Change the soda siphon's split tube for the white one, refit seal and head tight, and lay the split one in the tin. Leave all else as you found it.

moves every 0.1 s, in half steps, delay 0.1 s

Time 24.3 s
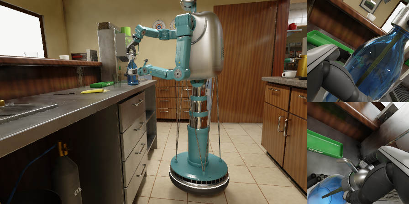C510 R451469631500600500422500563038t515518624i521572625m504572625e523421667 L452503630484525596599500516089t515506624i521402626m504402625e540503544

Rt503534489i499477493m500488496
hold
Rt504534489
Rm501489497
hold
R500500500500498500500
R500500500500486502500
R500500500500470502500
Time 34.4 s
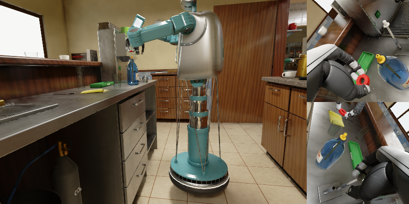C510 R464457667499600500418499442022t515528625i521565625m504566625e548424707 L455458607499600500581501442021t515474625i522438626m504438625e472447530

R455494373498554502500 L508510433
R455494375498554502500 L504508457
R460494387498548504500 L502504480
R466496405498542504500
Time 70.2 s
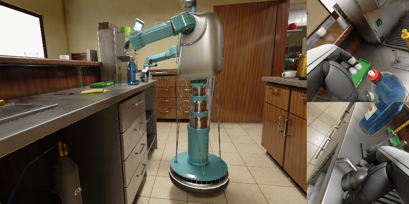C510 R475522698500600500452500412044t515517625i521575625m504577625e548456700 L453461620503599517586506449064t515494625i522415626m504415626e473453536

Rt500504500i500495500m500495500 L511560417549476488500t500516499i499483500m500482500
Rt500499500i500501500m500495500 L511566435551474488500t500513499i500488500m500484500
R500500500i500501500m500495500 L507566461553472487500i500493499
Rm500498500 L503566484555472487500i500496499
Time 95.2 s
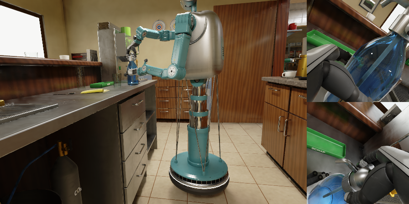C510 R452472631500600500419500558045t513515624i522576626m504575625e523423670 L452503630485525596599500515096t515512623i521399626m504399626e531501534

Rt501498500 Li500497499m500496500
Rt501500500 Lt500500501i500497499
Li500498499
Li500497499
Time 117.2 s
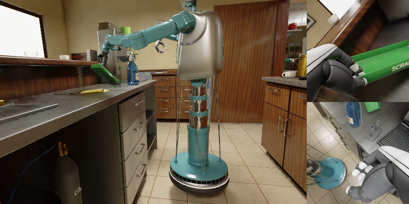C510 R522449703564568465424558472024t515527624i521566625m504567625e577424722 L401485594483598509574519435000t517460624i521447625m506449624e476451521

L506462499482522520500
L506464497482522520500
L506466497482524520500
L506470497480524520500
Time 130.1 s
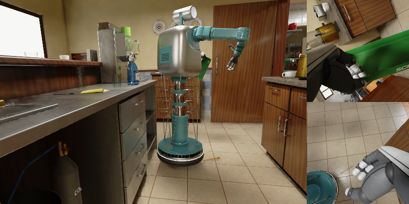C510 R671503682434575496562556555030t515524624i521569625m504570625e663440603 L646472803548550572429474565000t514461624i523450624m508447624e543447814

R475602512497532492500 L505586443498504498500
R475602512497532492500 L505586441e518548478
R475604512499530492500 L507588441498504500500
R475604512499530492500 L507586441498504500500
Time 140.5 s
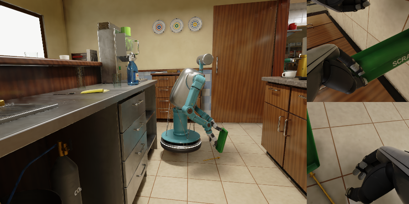C510 R644692697503588548550540423030t515524624i521569625m504570625e575595675 L676666728583554508502482598000t517459624i522447625m502449624e610600805

L500502504
L503506508498500498500t498472486m503511494
L505510512498502496500
L507514515498502496500
L512518523497502494500
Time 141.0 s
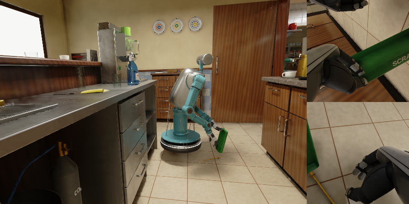C510 R644692697503588548550540423030t515524624i521569625m504570625e575595676 L677667729584553507502483598000t516459624i522447625m501449624e610600806

L512524527497502492500t497472486m504512493
L513528529497502492500
L515530531497504492500
L513532531496504494500
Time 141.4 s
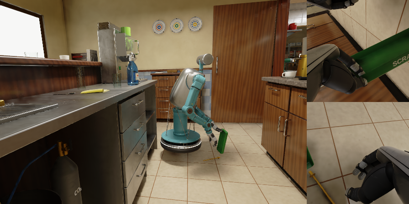C510 R644692697503588548550540423030t515524624i521569625m504570625e575595676 L680672735587549505503484599000t516459624i522447625m501449624e614601809

L510532527496502494500
L508532519
L505530514498500496500
L501528508
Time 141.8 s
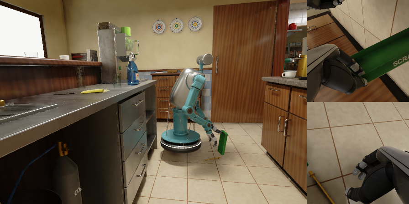C510 R644692697503588548550540423030t515524624i521569625m504570625e575595676 L682679740589546503504486599000t516459624i522447625m502449624e622601811

L498526502
L498520500i497520490m504513492
L498516500
L498512500
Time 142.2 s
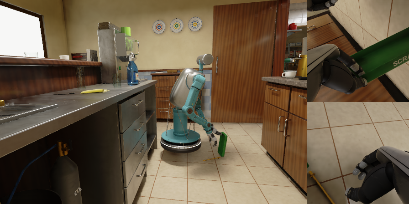C510 R644692697503588548550540423030t515524624i521569625m504570625e575595676 L682684741589545502504487599000t516460624i522447625m501449624e627601806

L500506498
Lt496471486
hold
hold
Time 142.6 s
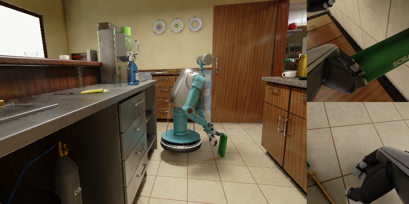C510 R644692697503588548550540423030t515524624i521569625m504570625e575595676 L682686741589545502504487599000t516460624i522448625m501449624e628601805

L498502500
hold
L496502500498500498500t497471485m504514492
L494504501
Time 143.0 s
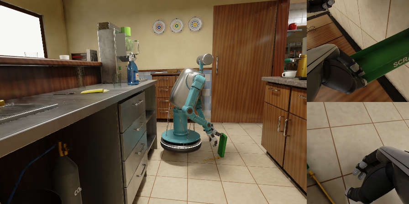C510 R644692697503588548550540423030t515524624i521569625m504570625e575595676 L682686741589545502504487599000t515460624i522448625m501449624e628601804

L494504499498498498500
L494504499
L494506499498498498500
L492508501
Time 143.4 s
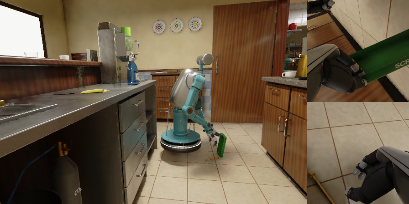C510 R644692697503588548550540423030t515524624i521569625m504570625e575595676 L680687741590544503503488599000t515460624i522448625m503448624e628601803

L502498500
hold
hold
hold
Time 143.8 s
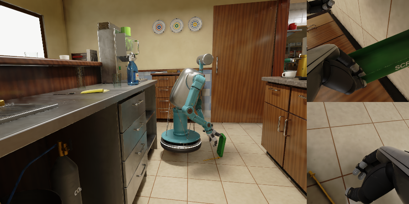C510 R644692697503588548550540423030t515524624i521569625m504570625e575595676 L680687741590544503502488599000t513460624i521449624m503448625e628601802

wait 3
L502500498
L504500496
L503500494500502498500
L505500492498504498500
L505500488498506500500
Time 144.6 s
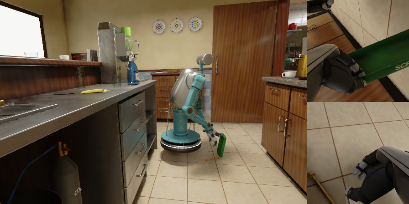C510 R644692697503588548550540423030t515524624i521569625m504570625e575595676 L681687740590543503503488599000t513461624i521449624m503448625e628601801

L507500487498506500500t501470485i498517491m502515491
L507500487500506500500
L505500488500506498500
L503502490m500512493
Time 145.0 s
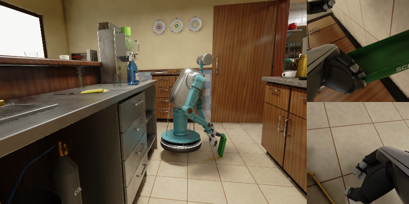C510 R644692697503588548550540423030t515524624i521569625m504570625e575595676 L683687737590543498508489599000t512461624i521450624m505448625e631601799

L503502492498504500500
L503502492
L502502496500502500500t504470485i499515492m498511494
hold
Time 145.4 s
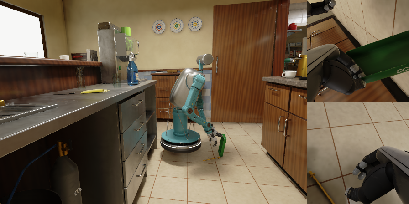C510 R644692697503588548550540423030t515524624i521569625m504570625e575595676 L683687735591542495510490599000t511460624i520450624m507447625e632601797

hold
Lt506470485m500514491
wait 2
Lt507470485m501515491
L500498500
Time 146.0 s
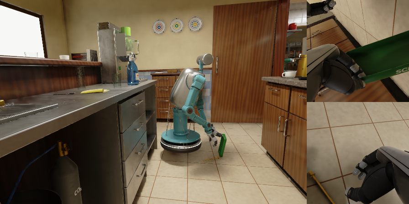C510 R644692697503588548550540423030t515524624i521569625m504570625e575595676 L683687735591542495510490599000t510460624i521450624m504447625e632601797

L500496500
L500494500t508470485m499513492
L504492500
L506494501
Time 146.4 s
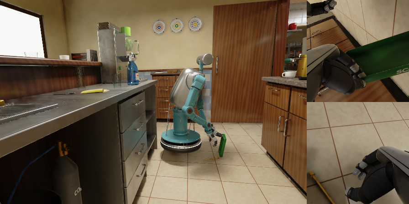C510 R644692697503588548550540423030t515524624i521569625m504570625e575595676 L683687735590542495510490599000t512460624i521450624m507447625e632601798

L506496501
L508496501
hold
L504498502t509470485m499514492
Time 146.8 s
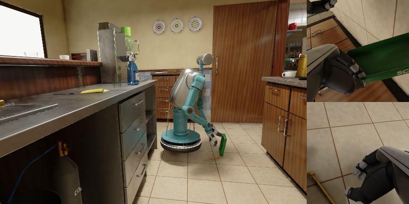C510 R644692697503588548550540423030t515524624i521569625m504570625e575595676 L684686735591542495510490599000t512460624i521450624m506446625e633601800

hold
Lm500516491
Lt510470485i498517492m503517490
hold
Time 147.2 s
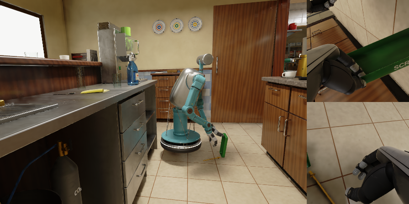C510 R644692697503588548550540423030t515524624i521569625m504570625e575595676 L685685735591542495510490599000t514460624i521449624m504448624e633601800

Li498518491m501514492
hold
L500500502
L498500504t508469484i499517491m502515490
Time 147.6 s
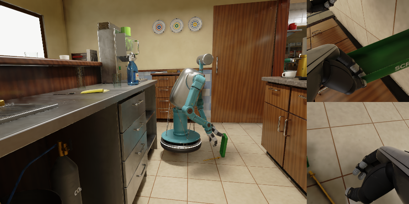C510 R644692697503588548550540423030t515524624i521569625m504570625e575595676 L685685735591542495510490599000t514460624i521449625m503448624e633601800

L496502504498500500500
L497502506
L497500508498500498500i500516492m500513492
L495502510496500498500
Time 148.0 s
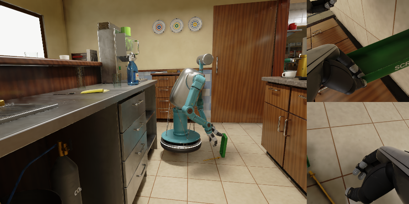C510 R644692697503588548550540423030t515524624i521569625m504570625e575595676 L685686736590542495510490599000t514460624i519449624m505448624e633601800

L495504510
L497502510i498518491m498512493
L495502510498500500500
L493502511496500500500t507470485m499514492
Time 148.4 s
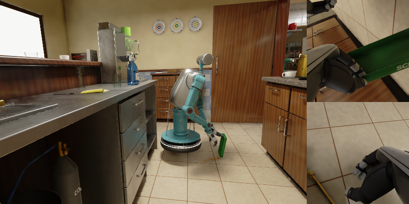C510 R644692697503588548550540423030t515524624i521569625m504570625e575595676 L684686738591542494510492599000t515460624i521449625m505447624e633601802

L495504508i499517491m501515491
L495504506498500498500m503516490
L494502503498500498500
L496502504i498519490m502513491
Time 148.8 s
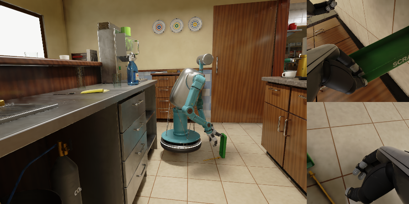C510 R644692697503588548550540423030t515524624i521569625m504570625e575595676 L682687740591541493510494599000t516460624i521448625m504449624e633601801

L496502502
L496500500
hold
hold
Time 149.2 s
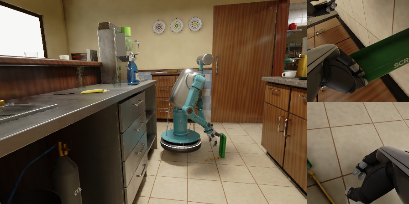C510 R644692697503588548550540423030t515524624i521569625m504570625e575595676 L681688740591541493510494599000t516460624i521448625m504448624e632601801

L500500500
hold
Lt505469484m501513492
hold
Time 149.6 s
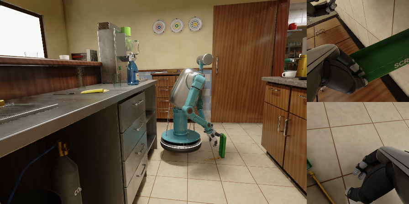C510 R644692697503588548550540423030t515524624i521569625m504570625e575595676 L681688740591541493510494599000t516460624i521448625m504448624e632601801

hold
L498500500t504470485m498511494
L496502500
L494502501
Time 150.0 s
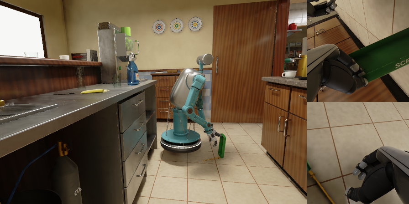C510 R644692697503588548550540423030t515524624i521569625m504570625e575595676 L681688740591541493510494599000t517460624i521448625m504448624e632601800

L494502499m502515491
L494502499
L494502501
L494502501m500513492
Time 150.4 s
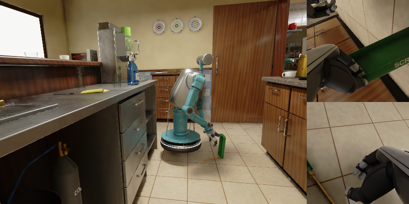C510 R644692697503588548550540423030t515524624i521569625m504570625e575595676 L680688740591541493510494599000t517460624i521449625m505448624e632601799

L492502501m500512493
L492502499
L492502499
L490502499i498518491m502514491
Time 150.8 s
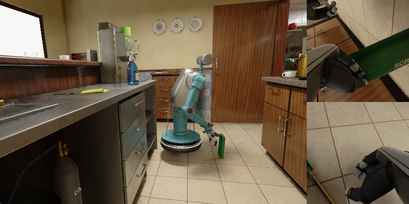C510 R644692697503588548550540423030t515524624i521569625m504570625e575595676 L679689740591541493510494599000t516460624i521449625m503448624e631601799

L490500497
L490498497
L490500497t503469484i498519490m500512493
L490500499
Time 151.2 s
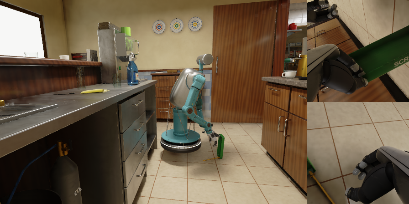C510 R644692697503588548550540423030t515524624i521569625m504570625e575595676 L677689740591541493510494599000t517460624i522448625m506449624e630601799

L490500497
L492500499i499518491
L492498497
L492498497
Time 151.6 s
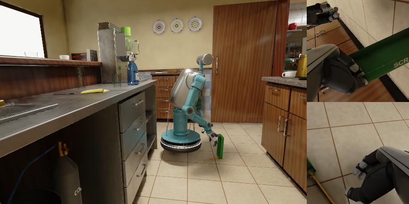C510 R644692697503588548550540423030t515524624i521569625m504570625e575595676 L674689739591541493510494599000t516460624i520448625m504448624e628601799

L492498499
hold
L498500500
Lt503470485m501513492
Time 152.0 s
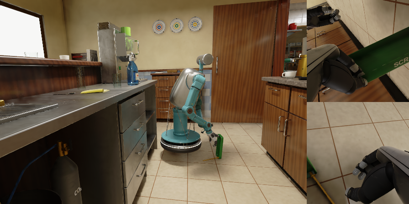C510 R644692697503588548550540423030t515524624i521569625m504570625e575595676 L673689739591541493510494599000t516460624i520448625m504448624e628601799

hold
hold
R500502500t500497500i500503500m500503500
R498504500500502500500 L500498500
R498508498502504500500 L500496500
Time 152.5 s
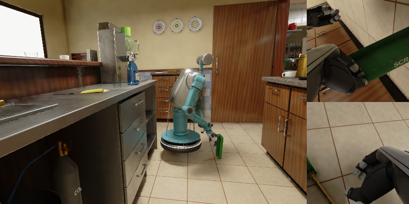C510 R644693697503588548550540423033t515523624i521571625m504571625e575595676 L673689739591541493510494599000t516460624i520448625m505448624e628601799

R498512498504504498500 L500494500
R498516498504504498500 L500492500
R494518499502506498500e508502497 L502490500
R494520497502508498500e510504495 L502490498
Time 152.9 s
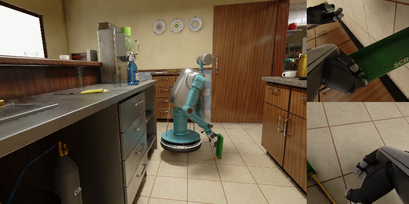C510 R643695697505587550548542423036t515522624i521572625m504572625e576596676 L673688739591541493510494599000t516460624i520448625m505448624e627601802

R494522497504506498500e510504497 L501488494502498500500t502470484
R494524497506506497500e510504503 L501488490504496502500
R496522496504508498500e511504507 L505486484504496502500
R496522496504508498500e509506511 L504484480506496501500
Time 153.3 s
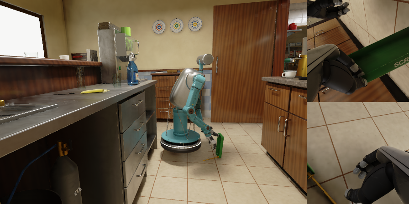C510 R642699697509585552545543422036t515522624i521572625m504572625e578596676 L674686738591542495509492599000t516460624i520448625m505448624e626601803

R494522499504506500500 L504484476508496501500
R494522499504506500500 L504484476508496503500
R494522497504508498500 L504482474508496503500
R494522497504508498500 L506482475508496503500
